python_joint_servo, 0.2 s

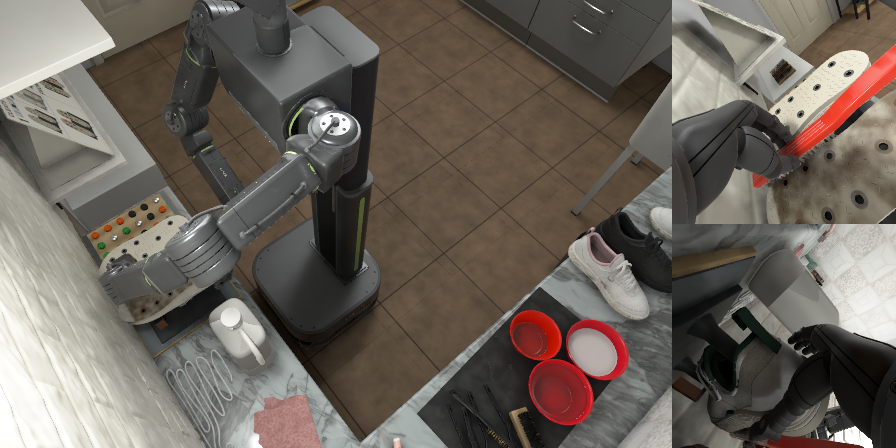R joints 26 18 -105 81 -89 -62 36, 378 54 125, 100 1 7, -1 100 0, 81, tips 13 -18 99, 18 97 99, 3 98 101, -11 98 97, -24 95 80. L joints 95 13 -140 75 -9 29 94, 514 14 204, -5 0 -100, -1 100 0, 13, tips 13 -26 105, 19 -52 106, 6 -53 105, -9 -36 47, -18 -35 43. Torso joints 863. Base. Camera 417 661 1271, -30 -39 -87, -79 61 0
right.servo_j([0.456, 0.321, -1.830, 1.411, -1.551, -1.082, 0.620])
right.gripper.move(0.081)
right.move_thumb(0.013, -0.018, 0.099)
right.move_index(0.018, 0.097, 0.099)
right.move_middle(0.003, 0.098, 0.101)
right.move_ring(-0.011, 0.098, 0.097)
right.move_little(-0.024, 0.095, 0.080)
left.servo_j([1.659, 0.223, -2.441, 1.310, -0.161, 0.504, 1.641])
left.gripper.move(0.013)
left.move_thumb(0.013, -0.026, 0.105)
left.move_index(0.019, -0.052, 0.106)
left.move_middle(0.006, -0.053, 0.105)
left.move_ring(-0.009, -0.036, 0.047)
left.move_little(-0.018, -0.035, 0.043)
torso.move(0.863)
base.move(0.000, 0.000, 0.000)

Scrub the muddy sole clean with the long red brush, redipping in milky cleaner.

right.servo_j([0.458, 0.323, -1.829, 1.416, -1.549, -1.081, 0.617])
right.move_thumb(0.013, -0.019, 0.099)
right.move_middle(0.003, 0.098, 0.100)
right.move_little(-0.024, 0.095, 0.081)
left.servo_j([1.639, 0.230, -2.425, 1.301, -0.190, 0.499, 1.651])
left.gripper.move(0.000)
left.move_thumb(0.015, -0.049, 0.096)
left.move_index(0.018, -0.040, 0.101)
left.move_middle(0.005, -0.041, 0.101)
left.move_ring(-0.009, -0.035, 0.047)
